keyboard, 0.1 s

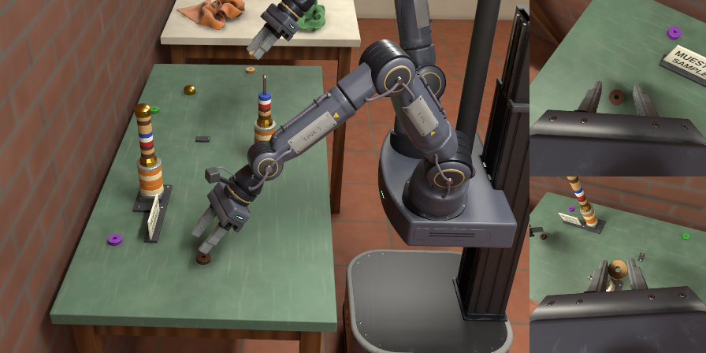R -27 710 1630, -66 70 -27, -38 0 93, 31. L -140 939 1156, -62 75 -23, -34 0 94, 51. Base. Camera 1760, 0 56 83, 100 0 0

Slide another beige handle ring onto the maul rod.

R> d8 f1 s15 q1 x30
